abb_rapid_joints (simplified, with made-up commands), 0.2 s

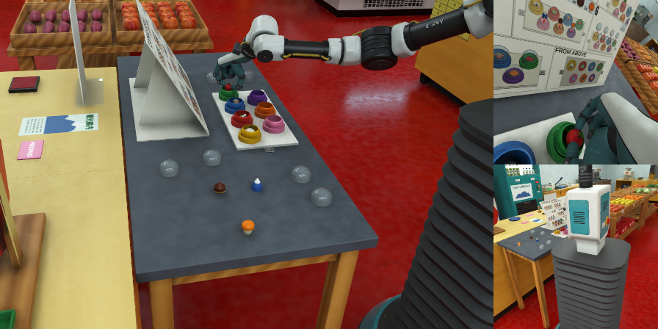R joints 25 51 57 22 -61 42, 438 -724 860, 0 0 -100, 49 -87 0, 10, tips 17 29 107, 18 63 109, 7 45 63, -10 43 56, -22 42 51. Torso joints 341. Base. Camera 1009 501 1463, -39 -74 -55, -90 44 5
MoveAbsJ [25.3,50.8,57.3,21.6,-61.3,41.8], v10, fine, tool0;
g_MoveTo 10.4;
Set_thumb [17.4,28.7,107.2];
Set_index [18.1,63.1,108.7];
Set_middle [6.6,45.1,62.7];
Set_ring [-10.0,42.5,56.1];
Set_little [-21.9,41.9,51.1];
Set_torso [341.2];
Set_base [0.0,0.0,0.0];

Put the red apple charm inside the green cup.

MoveAbsJ [25.3,50.6,57.0,21.4,-61.0,41.8], v10, fine, tool0;
g_MoveTo 0.0;
Set_thumb [17.4,30.7,105.7];
Set_index [18.1,60.1,107.2];
Set_middle [6.7,45.1,62.6];
Set_ring [-10.5,42.0,56.6];
Set_little [-21.5,42.0,51.2];
